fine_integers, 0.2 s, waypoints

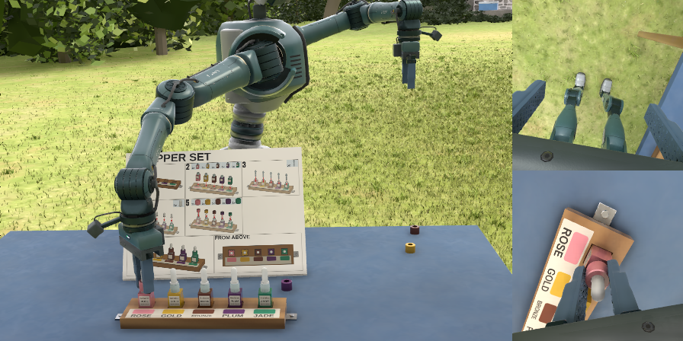R -163 -745 68, 1 1 -100, -62 79 0, 23. L 461 62 350, 0 0 -100, 0 -100 0, 110. Base. Camera 187 -1943 612, -9 96 -25, 100 8 -4
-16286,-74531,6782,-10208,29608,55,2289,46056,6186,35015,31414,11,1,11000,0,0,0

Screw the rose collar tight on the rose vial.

-16313,-74539,6805,-2826,31236,-40,1371,46073,6169,35046,31413,13,3,11000,-8,-2,-1
